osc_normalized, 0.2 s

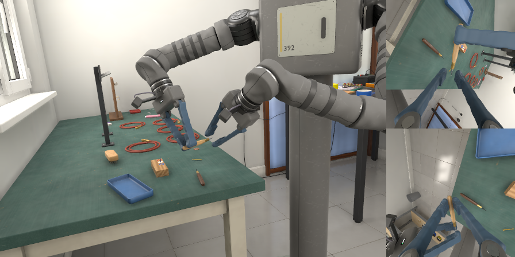R 504 -224 130, 12 49 -86, -22 -84 -50, 10. L 412 -192 127, -18 -71 -68, -17 -66 73, 22. Camera 1142 213 367, -81 -53 -24, -53 85 -8

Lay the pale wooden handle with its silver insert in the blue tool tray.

[0.000, 0.000, 0.000, 0.000, 0.000, 0.000, 1.00, 0.000, 0.000, 0.003, 0.000, 0.000, 0.000, 0.61]
